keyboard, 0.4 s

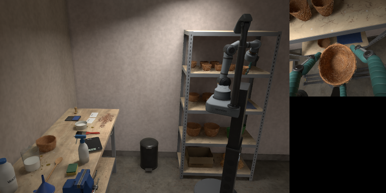R 976 440 2077, 0 86 51, 86 -26 44, 102. Base. Camera 1006, 0 33 94, 100 0 0

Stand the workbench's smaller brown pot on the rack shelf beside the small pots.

> x2 B -44 -23 -1.9
